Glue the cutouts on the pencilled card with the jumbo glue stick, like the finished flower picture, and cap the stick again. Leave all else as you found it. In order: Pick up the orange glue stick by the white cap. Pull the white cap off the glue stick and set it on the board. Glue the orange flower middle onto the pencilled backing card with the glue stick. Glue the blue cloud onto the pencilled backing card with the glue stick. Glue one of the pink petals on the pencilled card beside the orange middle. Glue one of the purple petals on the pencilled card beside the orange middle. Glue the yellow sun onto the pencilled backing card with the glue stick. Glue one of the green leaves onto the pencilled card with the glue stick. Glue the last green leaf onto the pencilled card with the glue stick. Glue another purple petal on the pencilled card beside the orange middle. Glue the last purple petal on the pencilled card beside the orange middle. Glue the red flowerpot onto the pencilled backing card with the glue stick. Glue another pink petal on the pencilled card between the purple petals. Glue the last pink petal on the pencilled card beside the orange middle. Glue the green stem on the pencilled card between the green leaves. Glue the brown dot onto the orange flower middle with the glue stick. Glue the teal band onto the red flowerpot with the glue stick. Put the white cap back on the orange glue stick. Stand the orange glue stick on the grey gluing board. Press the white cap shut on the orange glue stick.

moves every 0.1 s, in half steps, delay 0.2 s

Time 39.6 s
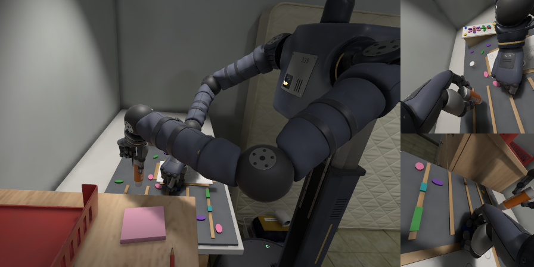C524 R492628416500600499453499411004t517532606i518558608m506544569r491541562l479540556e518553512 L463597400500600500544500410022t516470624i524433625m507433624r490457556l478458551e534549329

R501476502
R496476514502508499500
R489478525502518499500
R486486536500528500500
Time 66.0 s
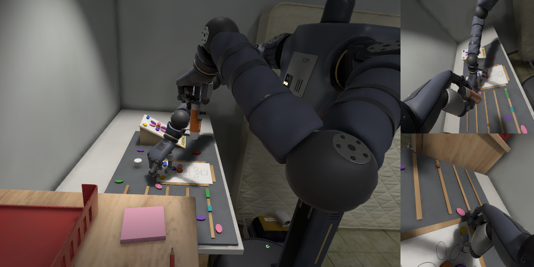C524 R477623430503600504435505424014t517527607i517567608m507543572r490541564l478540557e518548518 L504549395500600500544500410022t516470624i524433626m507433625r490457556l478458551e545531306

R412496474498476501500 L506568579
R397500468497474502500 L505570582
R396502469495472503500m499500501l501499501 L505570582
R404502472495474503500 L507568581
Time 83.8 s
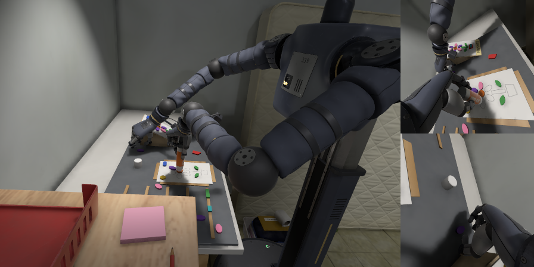C524 R444623481477594525426500432020t517523606i517571608m506544574r490540566l479539560e523536532 L493603437500600500544500410022t515470624i523433626m506433625r490457556l478458551e534556342

L499520498
R500502500 L500520500
R500514500 L500518500
R502524499500502500500 L500512500
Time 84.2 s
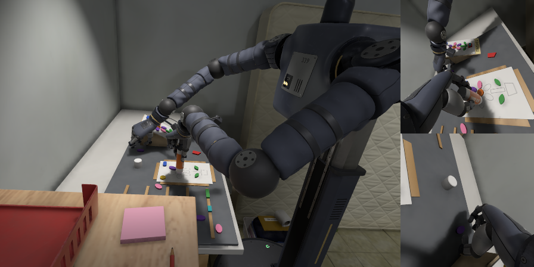C524 R444623480477594525426500432020t517523606i517571608m506544574r490540566l479539560e523536532 L493606437500600500544500410022t515470624i523433626m506433625r490457556l478458551e534557342

R502524499 L500506496
R501520502t500504500i500496500 L501506490
R500512500t501505500i501495500 L503506485
Ri501495500 L502504483
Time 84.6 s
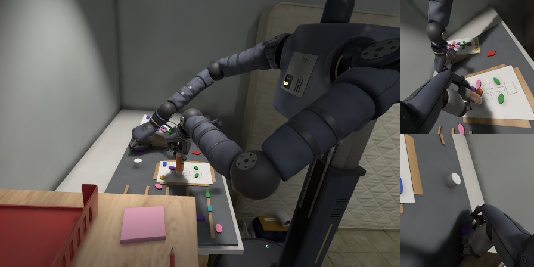C524 R444627481477594525426500433020t517523606i517571608m506544574r490540566l479539560e523539531 L493608437499600500544501410022t515470624i523433626m506433625r490457556l478458551e535558342

R500502500i501495500 L501494486
Rt500501500i500495500 L503484496
R500500500t500502500i500495500 L510478522
Rt500503500i500495500 L520482544
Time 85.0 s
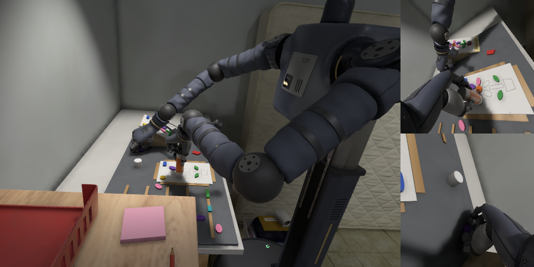C524 R444628481477594525426500433012t518528606i518565608m506544574r490540566l479539560e523540530 L493608434500600500544500410022t515470624i523433626m506433625r490457556l478458551e536558339

Rt500504500i501495500 L529490559e487504542
Rt500504500i501495500 L531500563
Ri500497500 L521512546
Rt500501498i500497498m500500499r500500499l500500499 L512520525
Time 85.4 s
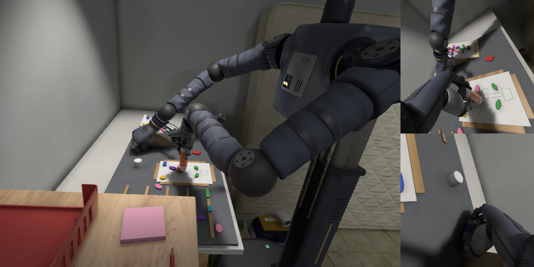C524 R444628480477594525426500433007t517530607i518560608m506544574r490540566l479539560e523540530 L497605442500600500544500410022t515470624i523433626m506433625r490457556l478458551e534558345

Rm500500497r500500498l500500498 L506520510
Rr500500497l500500497 L502514503
Rt500501499m500500497 L495506496
R500500500 L493506492
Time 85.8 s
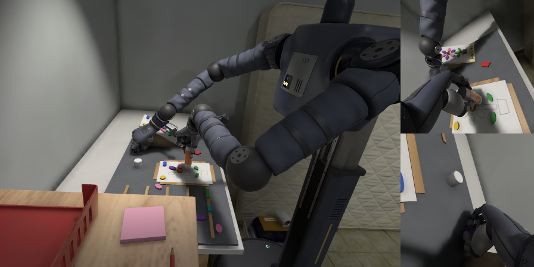C524 R444628481477594525426500433006t517531606i518560608m506544573r490540565l479539559e523540530 L501608449500600500544500410022t515470624i523433626m506433625r490457556l478458551e534561351

R500496500m500500498r500501498l500501499 L488506491
R500492500 L487504489
R497488499 L491494492
R499484498 L494482494
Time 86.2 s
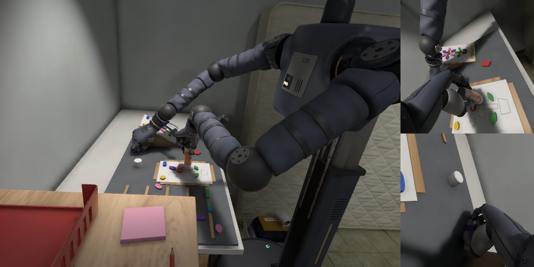C524 R444628481477594525426500433006t518531606i518560608m507544569r490540562l478540556e523540531 L499608449500600500544501410022t515470624i523433625m506433625r490457556l478458551e534560350

R502482499 L493466492
R503480498 L486454483
R510480490500504500500 L469454465
R519482480500510500500 L452462447t502474490
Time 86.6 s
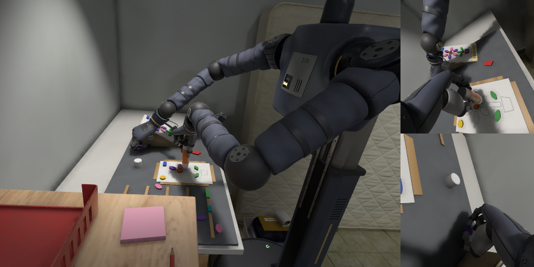C524 R444625481477594525426500433006t518531606i518560608m507544569r490541561l478540556e523538532 L497605447500600500544500410022t515470624i523433625m506433625r490457556l478458551e533559349

R532486471500514500500 L441464437
R541490463500516500500 L439464433
R548494455502518499500 L439462433
R552496450500520500500e498522485 L438462434
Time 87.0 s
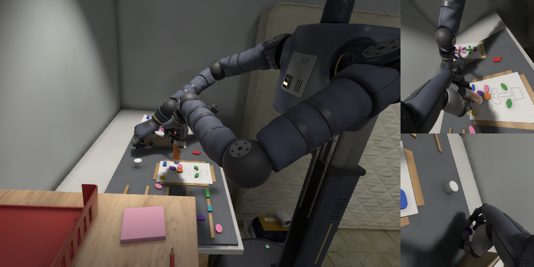C524 R448621477479594526422499438006t518531606i518560608m507544569r490541561l478540556e525539533 L488596437500600500544500410022t515470624i523433625m506433625r490457556l478458551e530552342

R556498448500522500500e496524481 L438464434
R557500450500522500500e495528475 L439464436
R557498450502522499500 L446466441
R557500450502522499500 L455472449
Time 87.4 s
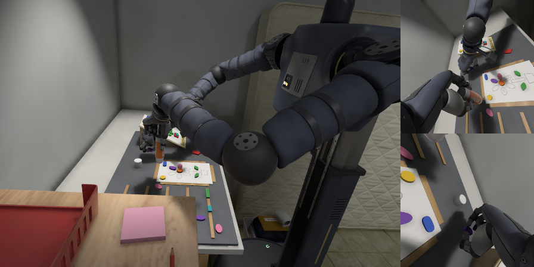C524 R460620466483594529413499451006t518531606i518560608m507544569r490541561l478540556e525544530 L474587422500600500544500410022t515470624i523433625m506433625r490457556l478458551e529545335

R556500448500522500500 L469480465
R556500448500522500500 L479488480
R557498450502522499500 L490494490
R555498451502522499500
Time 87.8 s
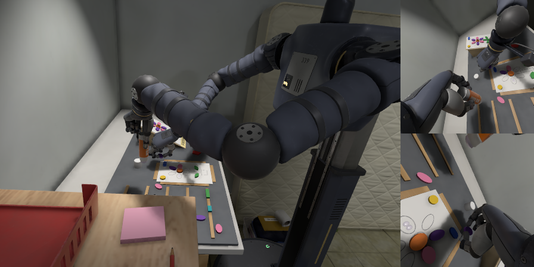C524 R472620455488594532406499466006t518531606i518560608m507544569r490541561l478540556e524552523 L464581411500600500544500410022t515470624i523433625m506433625r490457556l478458551e528541332

R551500453500522500500
R547500457500520500500e497530449
R541502463502516499500
R532504471502512499500
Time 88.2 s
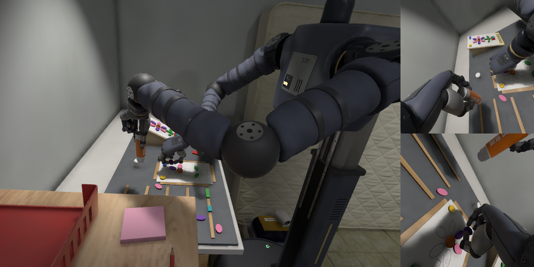C524 R486620443494594533401499485006t518531606i518560608m507544569r490541561l478540556e524562509 L463581410500600500544500410022t515470624i523433625m506433625r490457556l478458551e528540332

R521508481500508500500
R513510490500504500500
hold
R500502500
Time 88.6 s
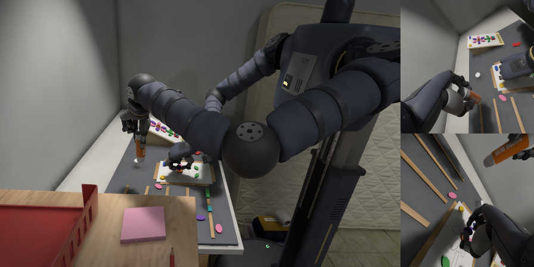C524 R492621437497594534400499493006t518531606i518560608m507544569r490541561l478540556e525566503 L463581410500600500544500410022t515470624i523433625m506433625r490457556l478458551e528540332

hold
R500500500 Lt503474490
hold
hold
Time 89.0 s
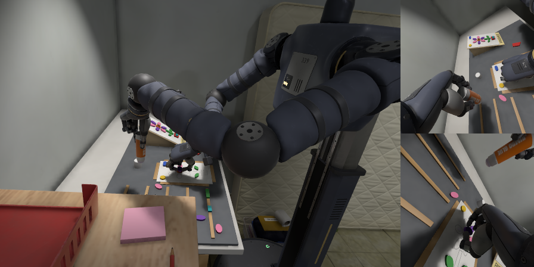C524 R493622437497594534400500493006t518531606i518560608m507544569r490541561l478540556e525566503 L463581410500600500544500410022t515470624i523433625m506433625r490457556l478458551e528540332

R499504498499508498500
R498508497500516496500
R499512494500524496500
R498514492499528494500
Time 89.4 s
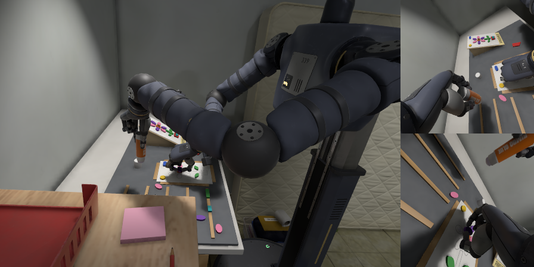C524 R492622437500594534400501497006t518531606i518560608m507544569r490541561l478540556e525567502 L463581410500600500544500410022t515470624i523433626m506433625r490457556l478458551e528540332

R500518496502522495500
R499520498501514497500
R499518498
R500514500500502500500
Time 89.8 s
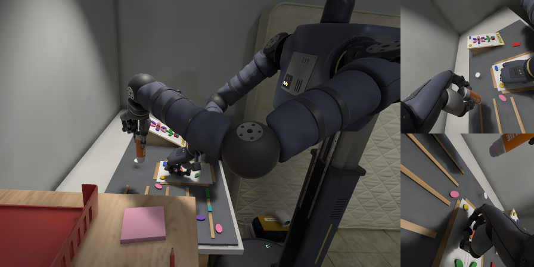C524 R493626436509594534401504514006t518531606i518560608m507544569r490541561l478540556e526570496 L463581410500600500544500410022t515470624i523433626m506433625r490457556l478458551e528540332

hold
Ri501498499
R500504500t500501500i500499500
Rt500499500i500501500
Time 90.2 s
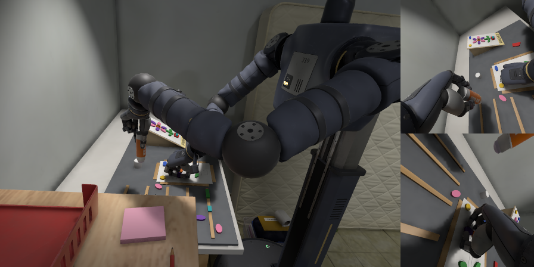C524 R492628436510594533401504517006t518530606i518560607m507544569r490541561l478540556e527571495 L463581410500600500544500410022t515470624i523433626m506433625r490457556l478458551e528540332

R500500500t500498500i500502500
R500496500t500499500i500501501
R500486500t500498500i500502501e492492502
R500476500t500496500i499506500m500500502r500500502l500500501
R498468492499494498500t500497500m500500503l500499502
R491464484496486497500m500500504r500500502l501499503
